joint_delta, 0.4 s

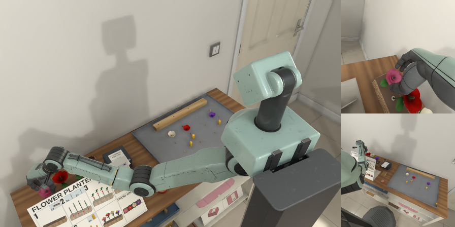R joints -57 51 59 -5 -74 8, 509 674 162, 0 0 -100, 65 76 0, 53, tips 19 20 149, 31 93 150, 8 92 150, -13 48 79. Torso joints 635. Base. Camera -337 438 1215, 68 -30 -67, -41 -91 -1

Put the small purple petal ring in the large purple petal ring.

R501520544496437503504t500498500i499502500m500502500r500500500 B500500500
